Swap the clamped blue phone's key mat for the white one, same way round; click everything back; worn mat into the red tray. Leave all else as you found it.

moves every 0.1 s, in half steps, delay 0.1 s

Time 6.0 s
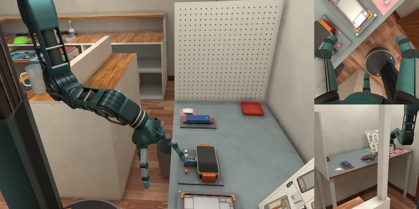C528 R495626396520597486403517480148t500416653i573542653m427542653e416576443

hold
R505498512500496500500t500506500i495497500m505497500
R514496533498488501500t500512500i490494500m510494500
R526494558493478502500t500511500i490494500m510494500
R532492583493470504500t500509500i491495500m509495500
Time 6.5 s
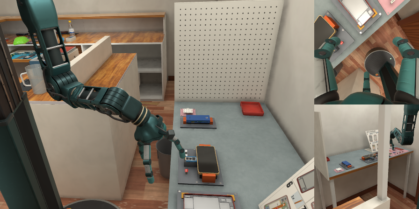C528 R497626401520597486405516474134t500425653i565538653m435538653e416576443

R533492597493464504500t500506500i491495500m509495500
R530490601491464502500t500505500i491495500m509495500
R522490601491464502500t500505500i491495500m509495500
R515490601491464502500t500507500i491495500m509495500
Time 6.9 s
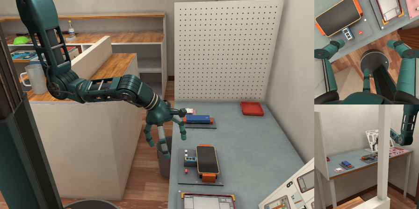C528 R505623425521596484416510446109t500434653i553531653m447531653e416576446

R511490602491464502500t500508500i491495500m509495500
R505490602491464502500t500508500i490494500m510494500
R499488601492464500500t500508500i490494500m510494500
R492488601492464500500t500508500i490494500m510494500
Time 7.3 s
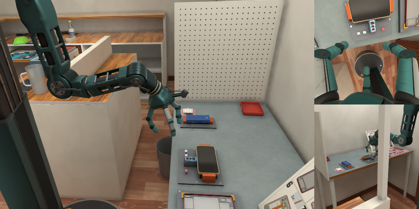C528 R507622444524595483432504427088t500443653i543525653m457525653e416576448

R486488602492464500500t500508500i489494500m511494500
R480488600492464500500t500509500i495497500m505497500
R475486597492462498500t500512500i495497500m505497500
R469488595492462498500t500512500
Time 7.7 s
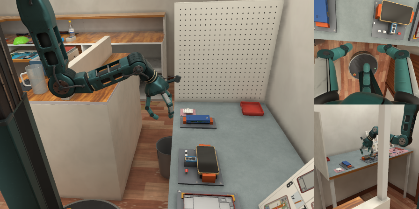C528 R504619467529594483454498411066t500453653i534519653m466519653e415576450

R463488594492464498500t500504499i492495498m508495498
R458486592493464496500t500513496i480489493m520489493
R452486591493464496500t500504499i497498499m503498499
R447486585493464496500t500501501i506503502m494503502
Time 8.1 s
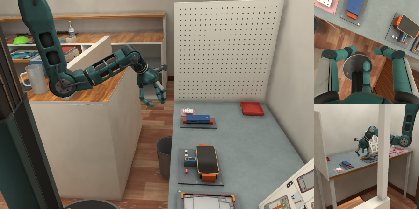C528 R494615490537592486484491402035t500468651i520511649m480511649e413577452

R442484582495464497500t500497502
R438486579495464497500
R433484574493464494500
R428484570493464494500
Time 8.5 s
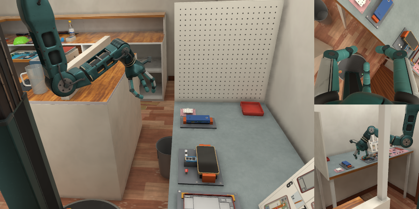C528 R483612506543590491508486401052t500465653i530517653m470517653e412577452

R425484565496464493500
R420484560496464493500
R416484555496464493500
R413484550496464493500
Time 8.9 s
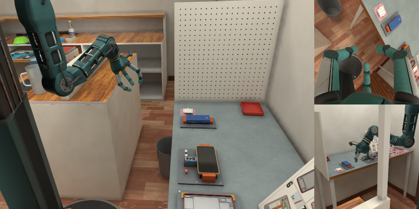C528 R463608522551586501536479409053t500465653i530517653m470517653e409577451

R410482543496464493500
R410482537496464493500
R407482532498464493500
R405482525498464493500
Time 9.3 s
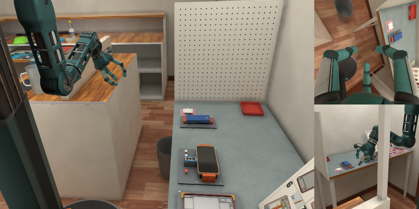C528 R446604530555583511556474421053t500465653i530517653m470517653e409577451

R417484518500468494500
R437488511499476496500
R464492505501486498500
R485498502
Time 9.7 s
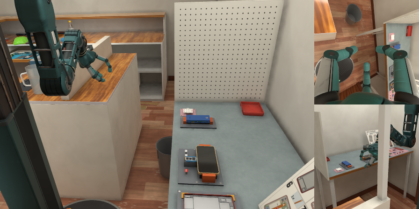C528 R429601534555580522570470435053t500465653i530517653m470517653e408577450

hold
hold
hold
B503500497
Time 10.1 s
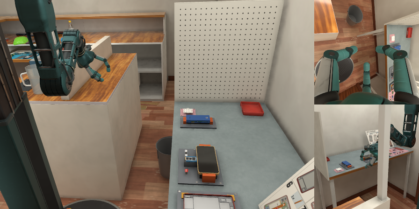C528 R428601535555580523570471435053t500465653i530517653m470517653e408577450

B511500491
B522500482
B533499472
R512502501 B542499463
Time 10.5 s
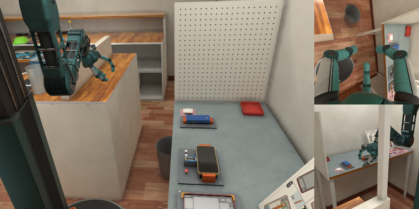C528 R440601534556580520567470432053t500465653i530517653m470517653e417577450

B550498458
B557498452
B562497449
B565497446
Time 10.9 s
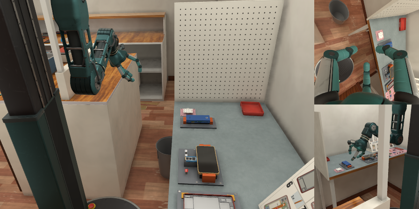C528 R478601529558580512556470423053t500465653i530517653m470517653e442577449

B566497445
B564497446
B562497448
R498498498 B557497452
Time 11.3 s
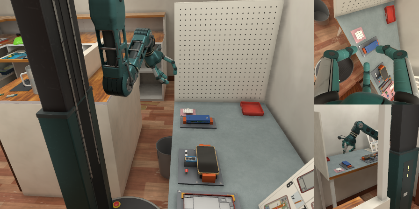C528 R520601516559581502543471415053t500465653i530517653m470517653e470577444

B551497457
B543498465
B535499474
B525499482
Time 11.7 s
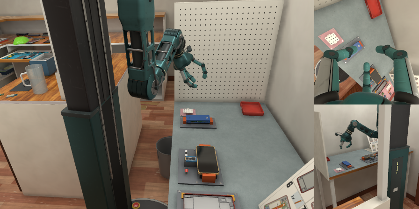C528 R547601503559581495533471410053t500465653i530517653m470517653e489577438

B514499489
R493498504
hold
hold
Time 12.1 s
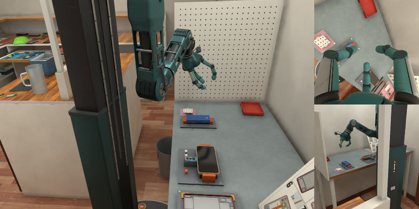C528 R550601502559580494531471410053t500465653i530517653m470517653e492577437

hold
hold
hold
hold
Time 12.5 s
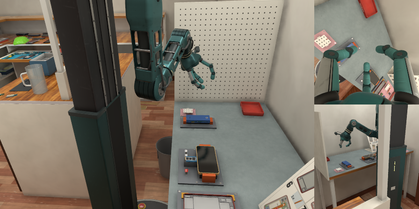C528 R550601502559580494531471410053t500465653i530517653m470517653e492577437

hold
hold
R500502500 B500500500
R502512500e500512500
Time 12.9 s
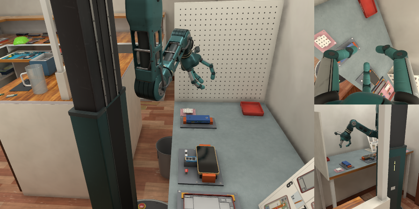C528 R550601502559580494531471410053t500465653i530517653m470517653e492577437

R502526500e500528500
R500540500e500538500
R498548500e497540497
R498548500e497540497
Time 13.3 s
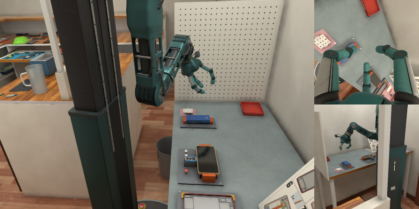C528 R550609502559580494531471410053t500465653i530517653m470517653e492584436

R500542500e500540498
R502538500e500540500
R502538500e500540500
R500542500e500540500
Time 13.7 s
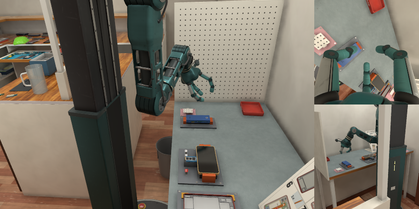C528 R550619501559580494531471410053t500465653i530517653m470517653e492593436

R498540500e500540500
R498538500e500540500
R500538500e500540502
R502538500e500540502
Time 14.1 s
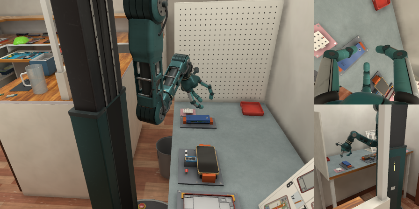C528 R550627502559580494531471410053t500465653i530517653m470517653e492599436

R502532500e501540504
R500520500e503532505
hold
hold
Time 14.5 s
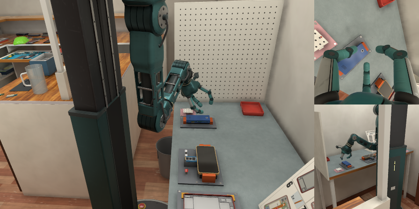C528 R550632502559580494531471410053t500465653i530517653m470517653e492608437

hold
hold
R497502497500500508500
R497502495502500516500
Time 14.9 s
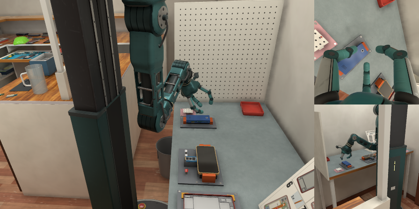C528 R550632501559581494531471410053t500465653i530517653m470517653e492608437

R497508495502500526500
R497516495502498534500
R499524494503498536500
R501528496503500536500
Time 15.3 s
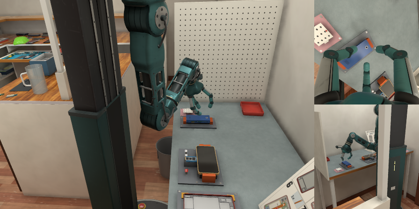C528 R549636500537593497538482409053t500465653i530517653m470517653e496608441

R501528498501500531500
R500524500501500520500
R500520498500500510500
R500518500
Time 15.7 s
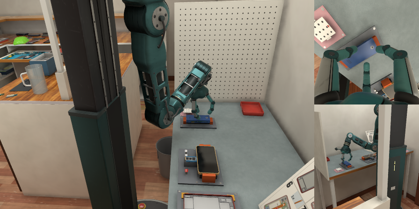C528 R548641500521598498541489409053t500465653i530517653m470517653e499607443

R500514500
R500508500
R500504500
hold
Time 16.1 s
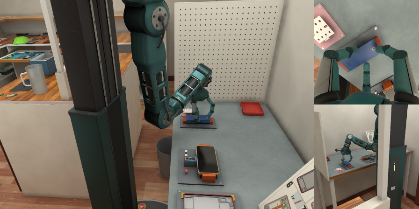C528 R548644500521598498541489409053t500465653i530517653m470517653e498607442

hold
hold
R500498500
hold
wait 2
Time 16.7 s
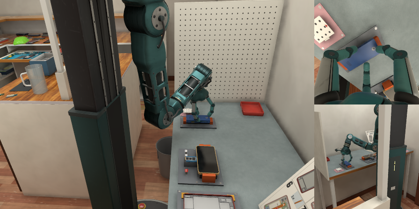C528 R548644500521598498541489409053t500465653i530517653m470517653e498607442

Rt500506500i495497500m506497500
Rt500511500i490494500m510494500
Rt500512500i489494500m511494500
Rt500505498i493496497m508495497
Rt500517492i481489489m524486487
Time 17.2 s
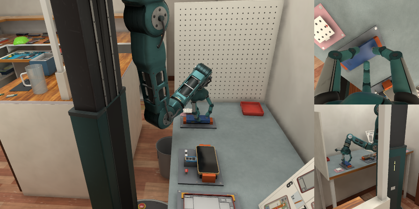C528 R548643500521598498541489409039t500471654i521512653m474515654e498607442

Rt500529484i471483478m537479474
Rt500532482i472484478m540477470
Ri485491488
R500498500i499499501
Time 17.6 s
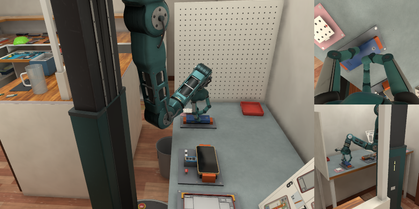C528 R548643500521598498540489409029t500471653i491495631m474515653e498607442

R500496500i505503508
R500492500i504503506
Ri501501501
R500494498i498499498
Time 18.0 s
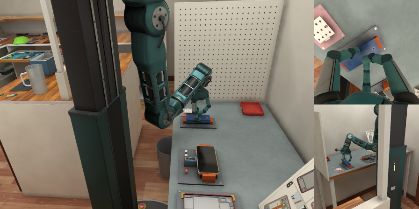C528 R548642500521598498541489409026t500471652i495497637m474515654e499607442

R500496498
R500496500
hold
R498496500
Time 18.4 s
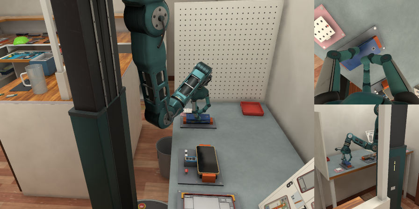C528 R548642500521598498541489409028t500471652i493496635m474515654e499607443

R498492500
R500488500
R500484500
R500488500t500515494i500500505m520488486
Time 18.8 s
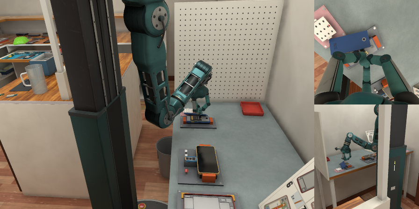C528 R548640500521598498541489409000t500491643i490494630m495503642e499607443

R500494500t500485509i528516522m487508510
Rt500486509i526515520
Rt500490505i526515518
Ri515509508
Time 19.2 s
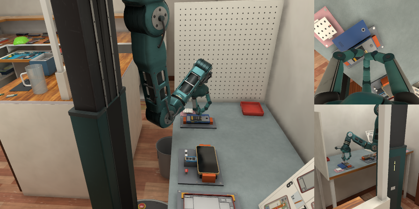C528 R548638500521598498541489409014t500480651i508505648m485509651e500607443

Rt500470504i512507501m492504499
Rt500453503i510506502m492505501
Rt500502499i503502501m498501501
Rt500517496i504502501m496502501
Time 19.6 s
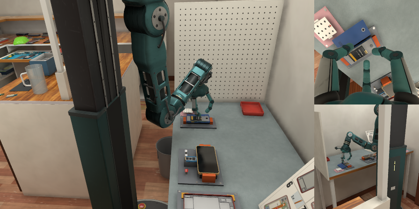C528 R548638500521598498541489409053t500447656i522513652m477513652e500607443

Rt500516496i507504500m493504500
Ri508505500m492505500
hold
hold
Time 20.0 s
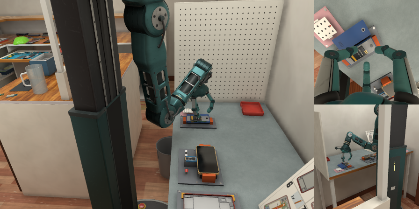C528 R548638500521598498541489409052t500465652i529517652m470517653e500607443

hold
hold
R500490500
R500482500t500497500i503501500m498501500
R499484504505504503500t500491500i507504500m493504500
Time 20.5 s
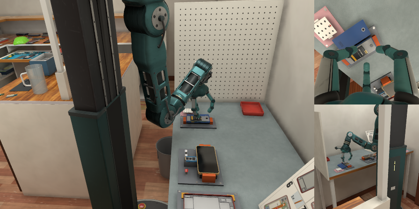C528 R548638500521598498541489409053t500465652i530518652m470518653e500607444

R500490510510510506500t500487500i512507500m488507500
R500494518516514508500t500484500i515508500m485509500
R500496525521518511500t500483500i516509500m484509500
R500500533524520513500t500482500i516509500m484509500
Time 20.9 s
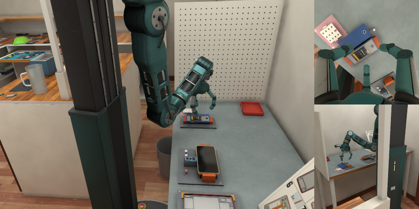C528 R548635502517598504535498406079t500452652i541524653m459524653e500607444

R499500539524520513500t500482500i516509500m484509500
R498502542523520511500t500487500i512507500
R497502544523520511500
R498506542524520513500
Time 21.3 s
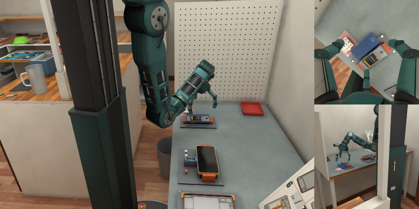C528 R548635512509597521517519403124t500429653i561535653m439535653e499607443

R498512535524520513500
R498518525525520510500
R500520516523520511500m499501500
R500518508518516508500
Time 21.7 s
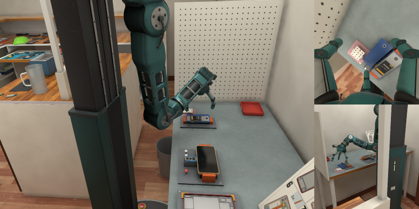C528 R547638520505593537500537407127t500428653i563536653m438536653e496608439

R499516502514512505500
R500512500507506502500
R500510500
R502506500502500500500
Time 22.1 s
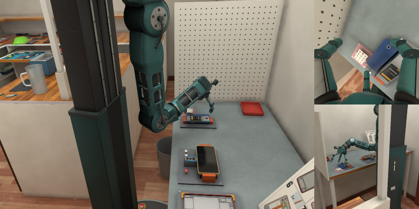C528 R547641521504590544492544411128t500427653i563536653m437536653e493608437

R500502500
hold
hold
hold
R500508498
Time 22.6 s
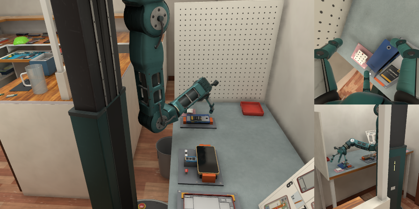C528 R547641521504589545492545411128t500427653i563536653m437536653e493608437

R501516496
hold
hold
R500500500
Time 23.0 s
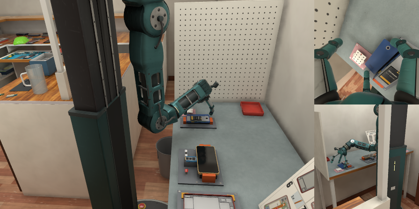C528 R547644520504589545492545411128t500427653i563536653m437536653e493608437

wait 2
R500504500
R500508498
R500510498
R500508498
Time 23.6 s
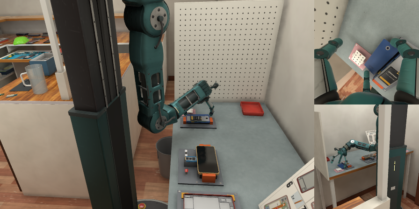C528 R547645520505589545492545411128t500427653i563536653m437536653e493608437

hold
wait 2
Rt500506500i496498500m503498500
Rt500511500i491495500m508495500
Rm509495500
